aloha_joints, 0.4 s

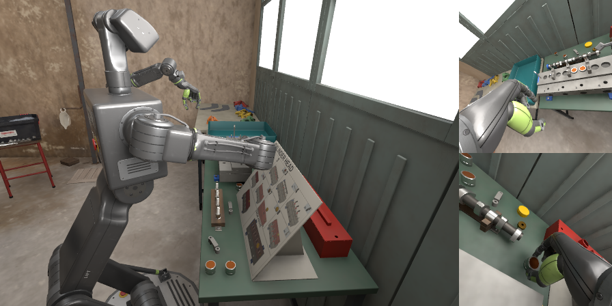R joints 75 14 -99 76 38 -81 103, 586 -75 849, 3 -2 -100, 87 -50 4, 15, tips 15 24 124, 15 65 125, 6 44 73, -10 40 64, -21 39 58. L joints 102 82 -75 126 81 -84 44, 410 329 1140, 1 0 -100, -100 -1 -1, 25, tips 15 -19 124, 15 -75 125, 6 -44 74, -10 -40 66, -21 -39 60. Torso joints 448. Base. Camera -104 -747 1403, 53 75 -40, 82 -57 3
[1.783, 1.423, -1.307, 2.191, 1.414, -1.464, 0.774, 0.26, 0.015, -0.019, 0.124, 0.015, -0.075, 0.125, 0.006, -0.044, 0.074, -0.010, -0.040, 0.066, -0.021, -0.039, 0.060, 1.306, 0.250, -1.721, 1.330, 0.672, -1.414, 1.798, 0.16, 0.015, 0.024, 0.124, 0.015, 0.065, 0.125, 0.006, 0.044, 0.073, -0.010, 0.040, 0.064, -0.021, 0.039, 0.058, 0.448, 0.000, 0.000, 0.000]

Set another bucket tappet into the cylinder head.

[1.785, 1.424, -1.306, 2.191, 1.415, -1.465, 0.773, 0.26, 0.015, -0.018, 0.124, 0.015, -0.074, 0.125, 0.006, -0.044, 0.074, -0.010, -0.040, 0.065, -0.021, -0.039, 0.060, 1.437, 0.296, -1.674, 1.475, 0.768, -1.502, 1.725, 0.00, 0.016, 0.043, 0.119, 0.017, 0.048, 0.120, 0.006, 0.044, 0.069, -0.010, 0.040, 0.061, -0.020, 0.040, 0.055, 0.448, 0.000, 0.000, 0.000]
